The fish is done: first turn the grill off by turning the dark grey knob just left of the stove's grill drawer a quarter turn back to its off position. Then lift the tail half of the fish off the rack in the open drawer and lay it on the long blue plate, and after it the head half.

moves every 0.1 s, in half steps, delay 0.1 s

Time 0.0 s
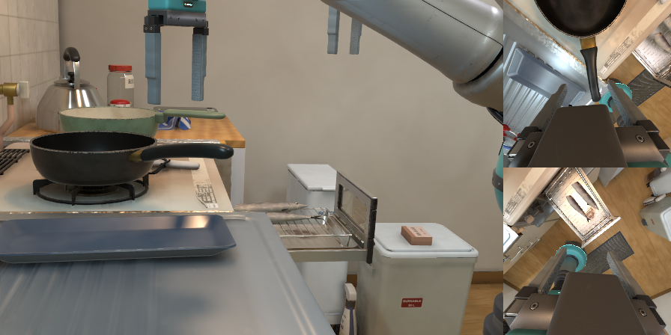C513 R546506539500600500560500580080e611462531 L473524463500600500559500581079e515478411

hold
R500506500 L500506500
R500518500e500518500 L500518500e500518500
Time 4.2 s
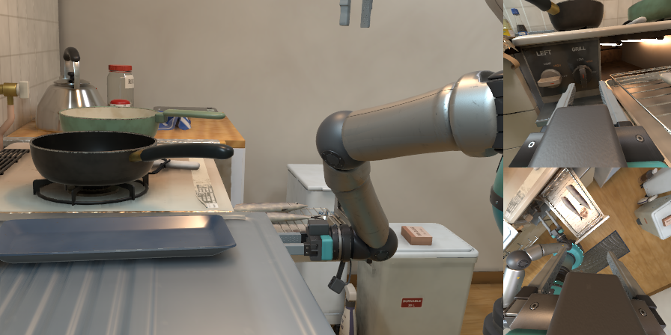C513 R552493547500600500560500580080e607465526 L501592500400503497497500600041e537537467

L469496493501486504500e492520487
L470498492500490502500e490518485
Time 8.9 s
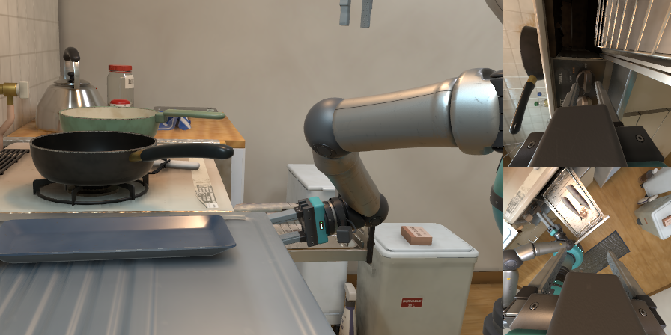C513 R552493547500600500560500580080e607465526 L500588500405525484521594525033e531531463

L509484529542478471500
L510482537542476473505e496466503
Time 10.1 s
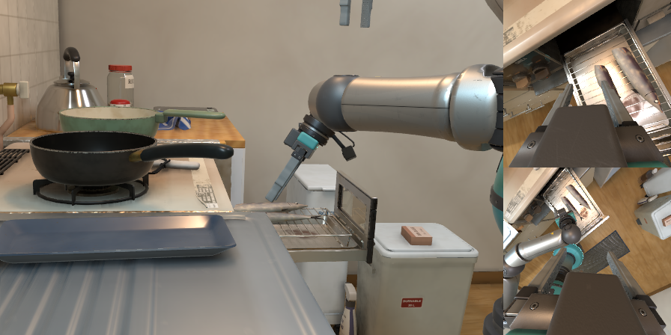C513 R552493547500600500560500580080e607465526 L513579533451587493512515598055e538524470

L517494544526480482500e515494508
L511496529519488489500
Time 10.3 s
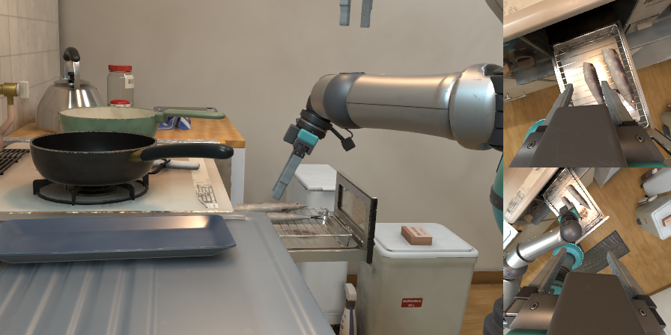C513 R552493547500600500560500580080e607465526 L516579539459591499503502600055e540522472

L504500514509494495500
L499500504504498499500
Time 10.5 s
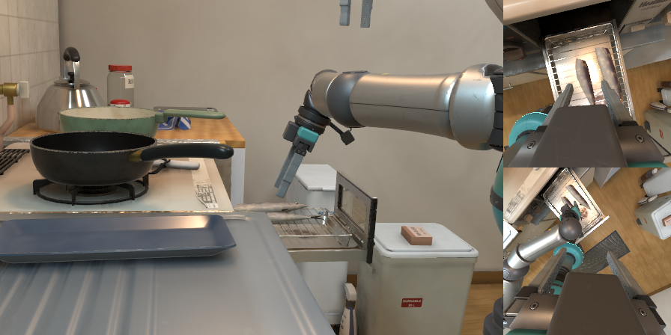C513 R552493547500600500560500580080e607465526 L517578542464593504497495600055e541522472

hold
L500500500500500500500
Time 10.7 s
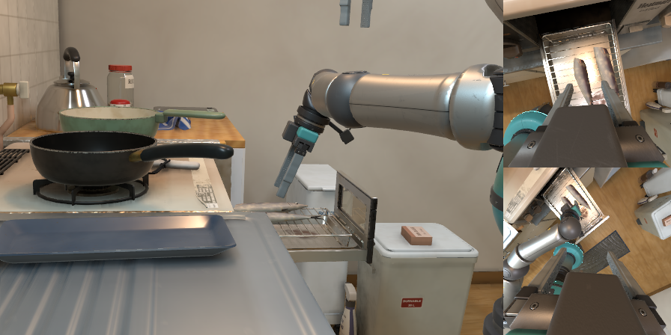C513 R552493547500600500560500580080e607465526 L517578543464593505496493600055e541522472

hold
L500500500500500500497
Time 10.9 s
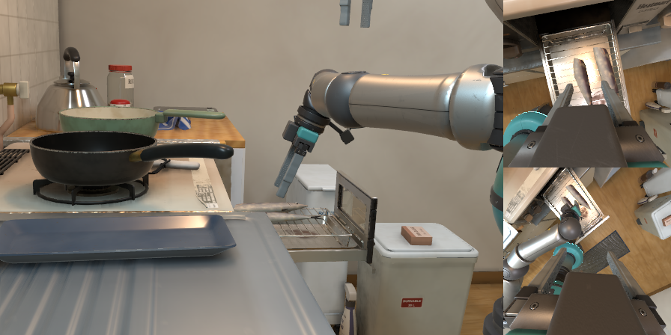C513 R552493547500600500560500580080e607465526 L517578543464593505496493600055e541522472

L500506498500500500496
L499518496
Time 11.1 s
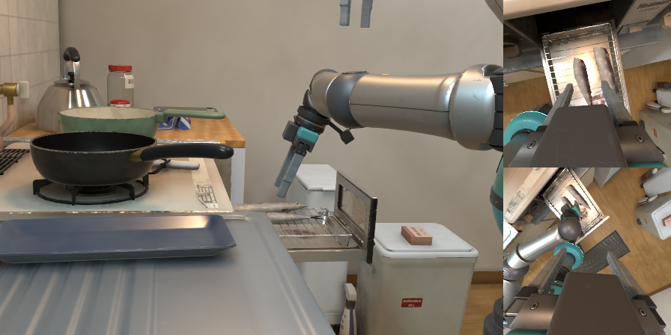C513 R552493547500600500560500580080e607465526 L517578543464593505496493600055e541522472

L497534496500498498497
L497548494500494498500
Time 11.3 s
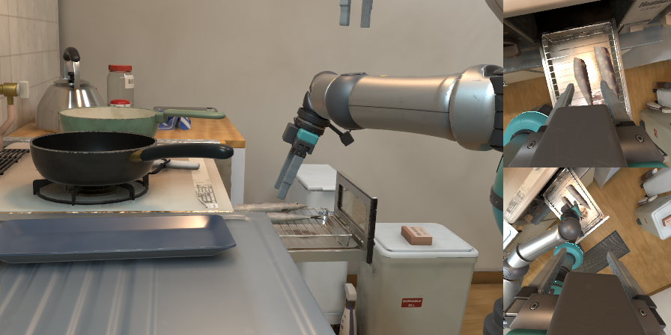C513 R552493547500600500560500580080e607465526 L517579543464593505496493600051e541523472

L499550494
L499544496500498498500
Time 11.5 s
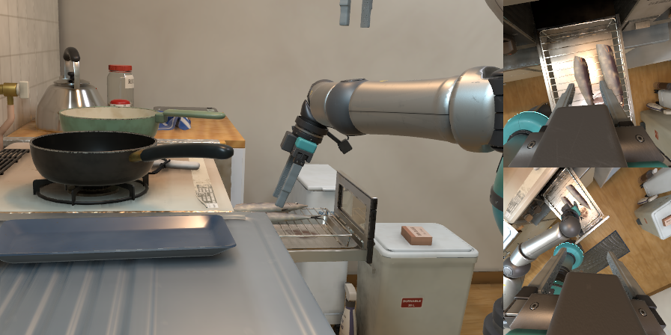C513 R552493547500600500560500580080e607465526 L517585542465594504494493600048e541526472

L500532498
L500520500
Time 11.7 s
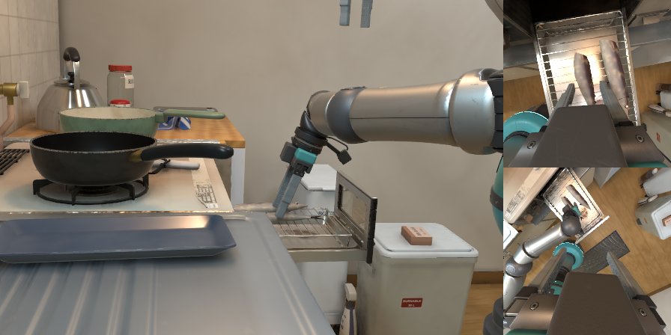C513 R552493547500600500560500580080e607465526 L517590542466594504493493600048e542529472

L500510500500500500497
L500502500500500500497
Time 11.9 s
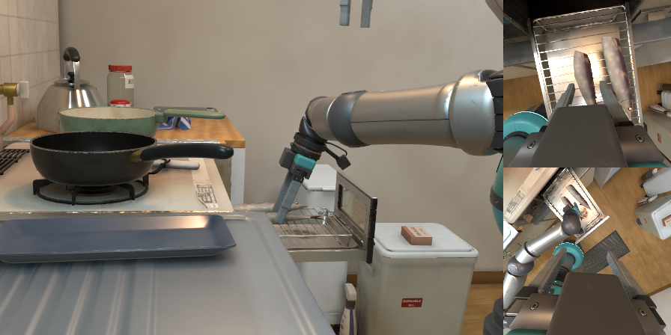C513 R552493547500600500560500580080e607465526 L517593541466594504493493600048e542530472

L500500502500500500497
hold
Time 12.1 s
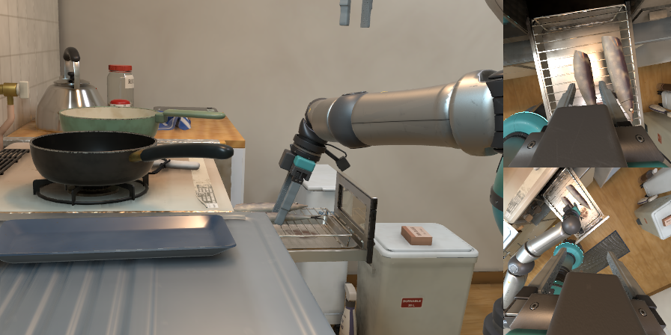C513 R552493547500600500560500580080e607465526 L517593541466594504493493600045e542530472

L502500500500500500497
hold
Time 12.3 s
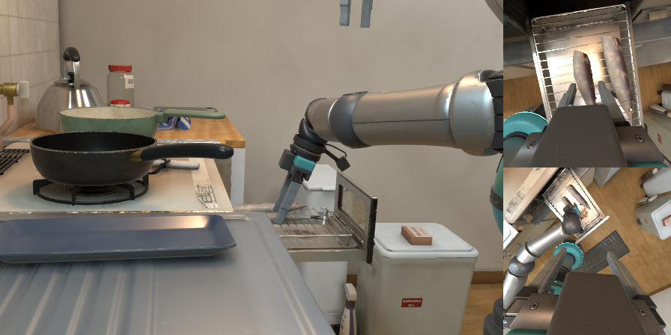C513 R552493547500600500560500580080e607465526 L517593542466594504493494600042e543530473

L500500500500500500497
hold
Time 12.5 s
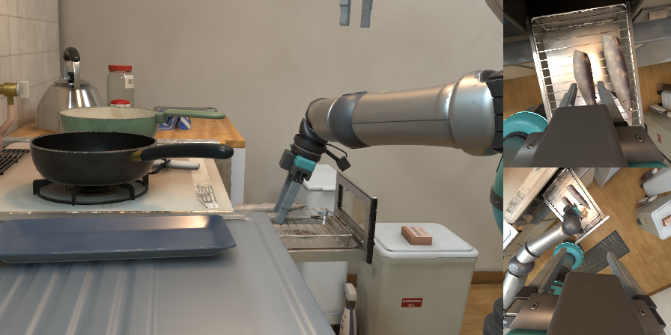C513 R552493547500600500560500580080e607465526 L517593542466594504493493600039e543530472

L500500500500500500497
hold
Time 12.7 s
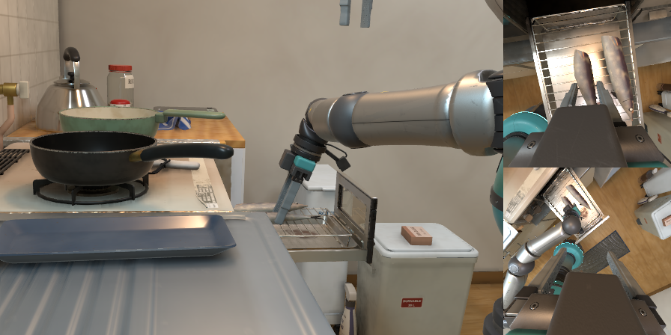C513 R552493547500600500560500580080e607465526 L517593542466594504493494600036e543530472

L500500500500500500497
hold
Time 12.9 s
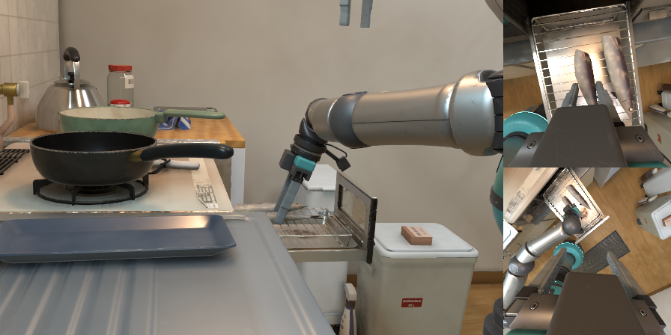C513 R552493547500600500560500580080e607465526 L517593542466594504493494600033e543530472

L500500500500500500497
hold
hold
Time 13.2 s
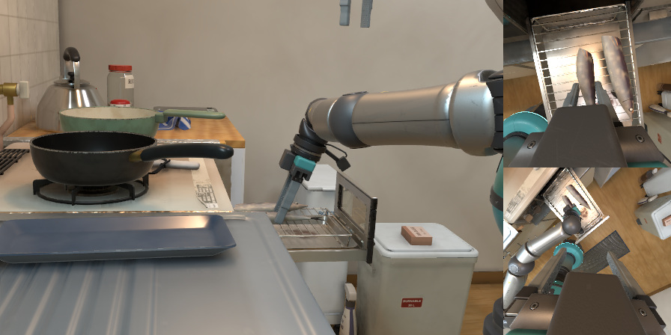C513 R552493547500600500560500580080e607465526 L517593542466594504493493600030e543530472

hold
L500494500
L500486500
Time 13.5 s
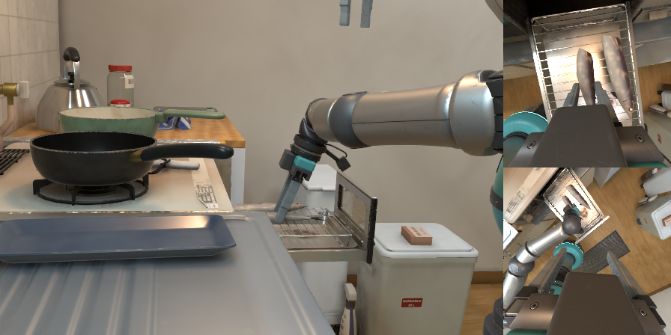C513 R552493547500600500560500580080e607465526 L517593542466594504493494600029e543530472

L500472498
L501460494
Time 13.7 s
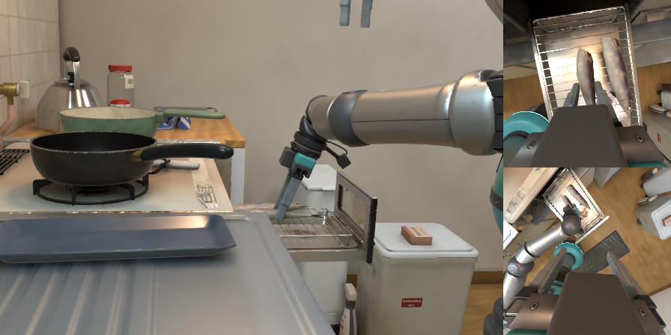C513 R552493547500600500560500580080e607465526 L517591542466594504493494600029e542530472

L502448484502502502500
L502440473e448468464
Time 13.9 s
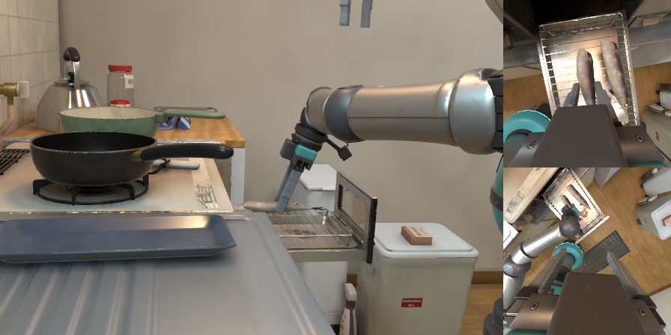C513 R552493547500600500560500580080e607465526 L517586541466594504493493600029e540528471

L501434457504502499500e438468453
L500432447504502499500e439474447
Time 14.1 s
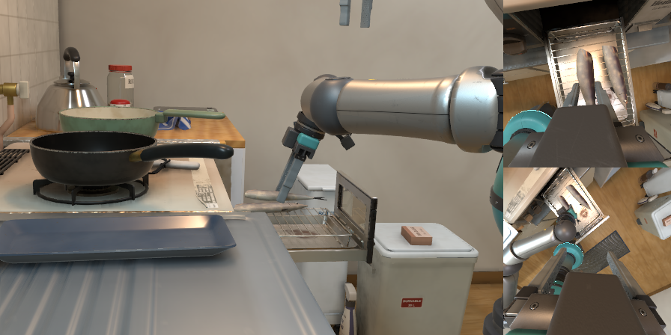C513 R551493547500600500560500580080e607465526 L517579537465593506494491599029e534525467

L494426436504504499500e440470440
L489422429506504499500
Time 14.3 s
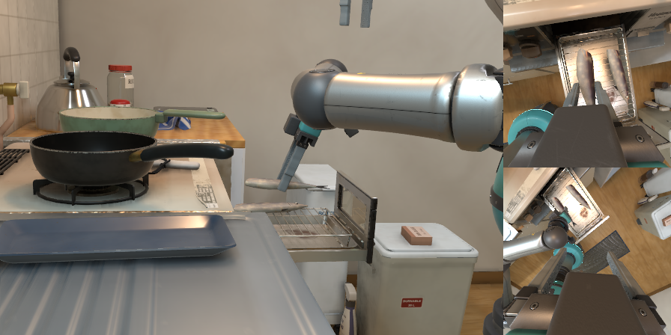C513 R552493547500600500560500580080e607465526 L517571531465593508495490599029e527522461

L482422424506504501500
L476422421506504501500
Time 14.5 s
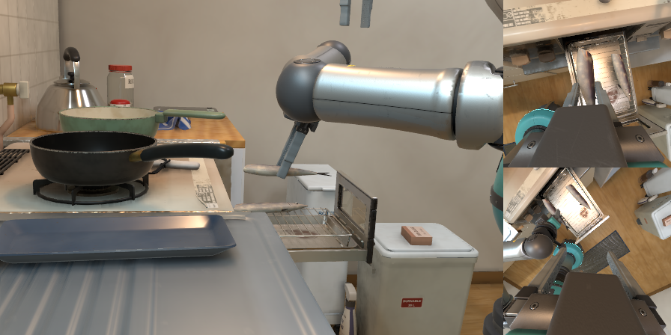C513 R552493547500600500560500580080e607465526 L516562523465593512497486599029e521518453

L469422418506504499500e458450413
L463426417506504499500e466446408
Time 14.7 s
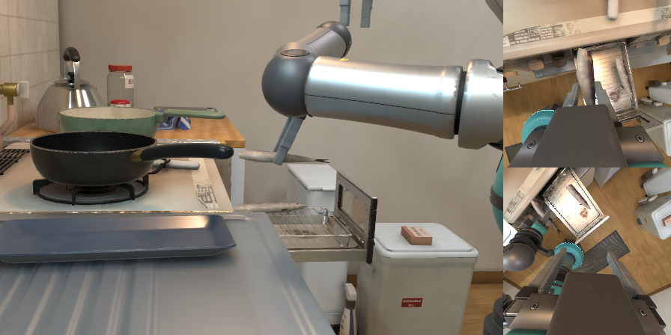C513 R552493547500600500560500580080e607465526 L513553514465592515499484599029e515515445

L461432417506504499500e473458405
L456434414506502497500e480462400
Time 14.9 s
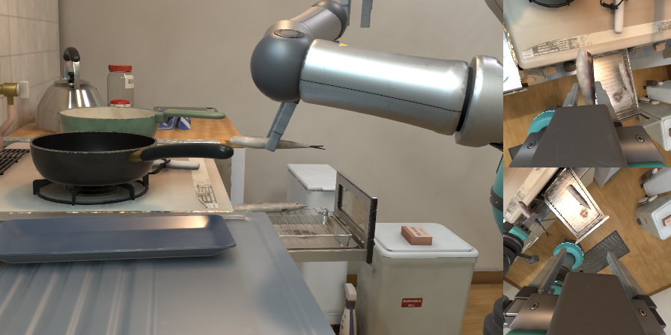C513 R552493547500600500560500580080e607465526 L510547507465592517500482598029e511509434

L450438413504502497500e489468401
L448444413504504499500
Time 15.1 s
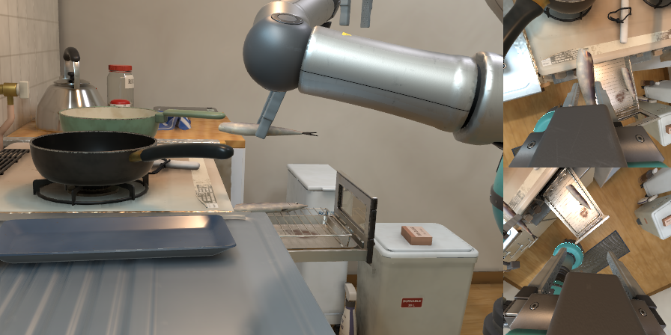C513 R552493547500600500560500580080e607465526 L504538495466592520501479598029e509505423

L446452411504502499500
L441458408
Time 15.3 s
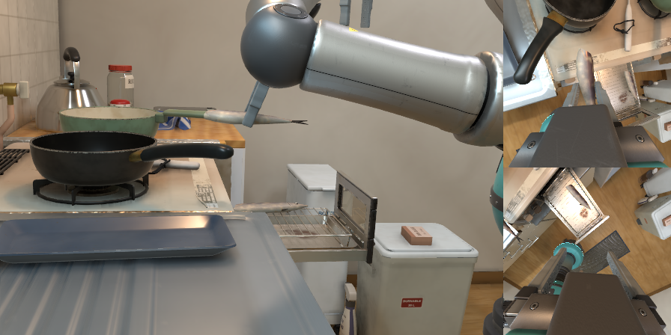C513 R552493547500600500560500580080e607465526 L498532485466591523503477597029e508503412

L439466406500502498500
L437476407
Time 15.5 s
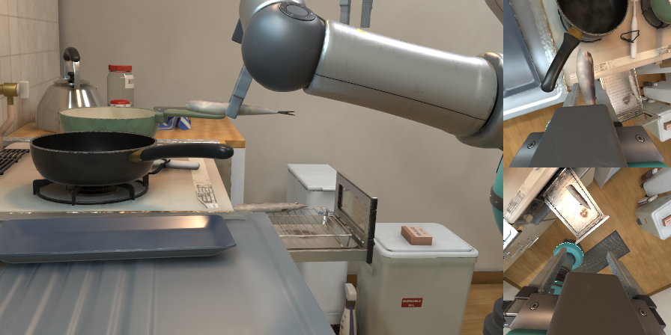C513 R552493547500600500560500580080e607465526 L491528475467591523503476597029e509503402

L437488405496498499500
L437502405494496499500e518508434
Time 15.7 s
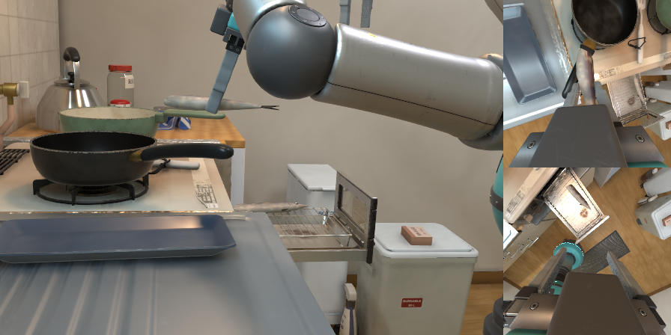C513 R552493547500600500560500580080e607465526 L484526464468592523503476597029e510504394

L437518405492496499500
L439530404488494500500
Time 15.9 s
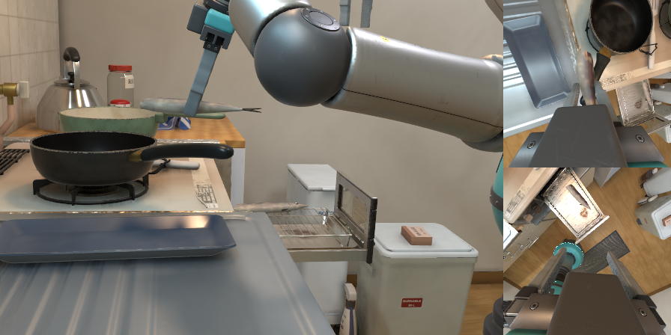C513 R552493547500600500560500580080e607465526 L478527453468592521502479598029e512505387

L441544406484492500500
L446556411482490501500
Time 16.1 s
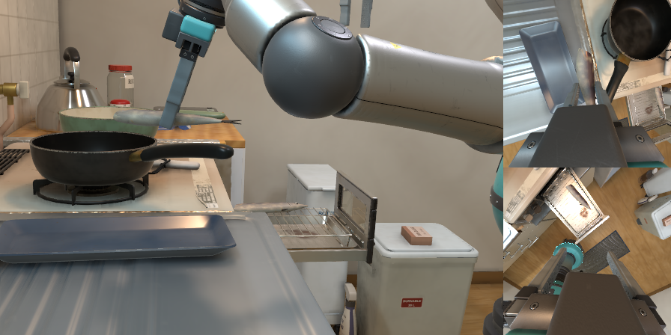C513 R552493547500600500560500580080e607465526 L471531442468593515499484599029e514507381

L451564417482488499500
L456570422482488499500
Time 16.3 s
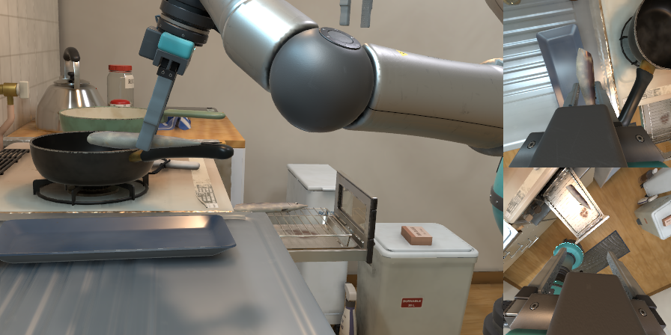C513 R552493547500600500560500580080e607465526 L465537433468594507495491599029e516510377

L463568431482488501500
L471564444484490502500
